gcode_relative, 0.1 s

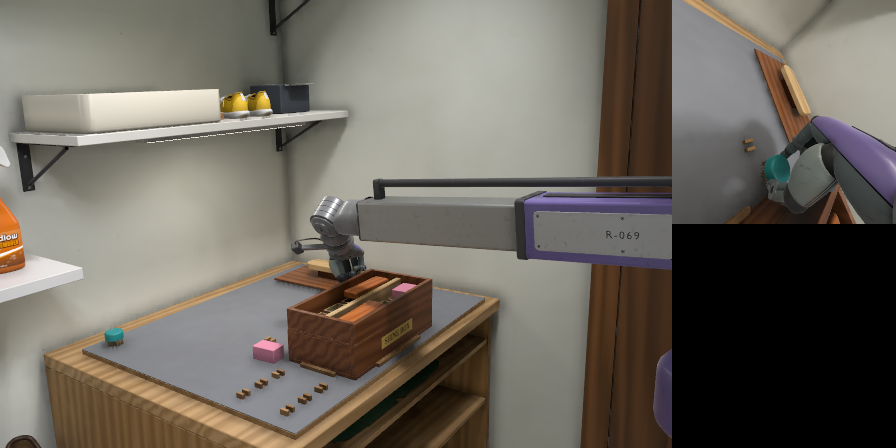R 882 29 69, -15 -15 -98, 73 -69 0, 13, tips 15 23 122, 15 69 123, 6 33 79, -8 29 72, -16 31 63. Base. Camera -134 923 535, 74 -63 -22, -65 -76 -3

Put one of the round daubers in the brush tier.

G91 G1 X0.2 Y0.3 Z21.4 A0.0 B0.0 C0.0 S0.3
M100 (middle) 0.0 -0.3 -1.1
M100 (ring) 0.1 -0.3 -0.9
M100 (little) -0.8 0.7 -1.2
